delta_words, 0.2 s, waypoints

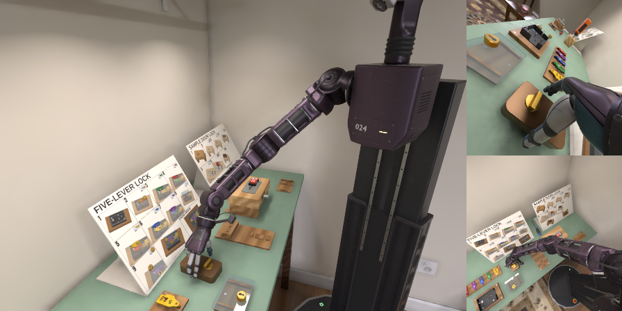R -109 623 651, 0 100 0, -45 0 -89, 81, tips 13 -11 103, 20 88 105, 5 90 105, -8 34 55, -18 33 50. Base. Camera 652, -1 37 93, 100 2 0

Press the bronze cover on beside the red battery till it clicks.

R down 3 tipaway 0t500500500i500502500m500501501r500500499l500500500 B500500500
